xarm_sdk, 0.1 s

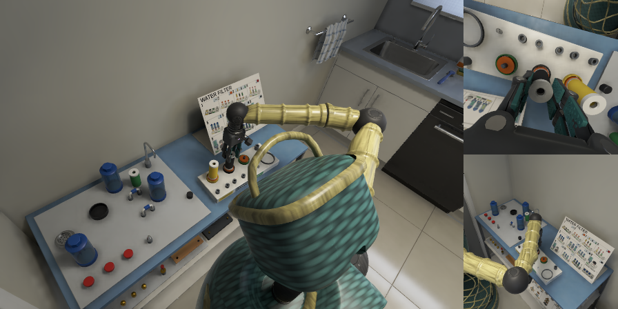R 647 -240 139, 0 0 -100, -21 98 0, 37. Camera -1 203 986, 56 -39 -73, -46 -88 11
arm.set_servo_cartesian([647.4, -240.1, 138.6, -179.9, -0.1, -167.9])
arm.set_gripper_position(279)

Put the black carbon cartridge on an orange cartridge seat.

arm.set_servo_cartesian([648.0, -239.6, 137.3, -180.0, -0.1, -167.9])
arm.set_gripper_position(425)
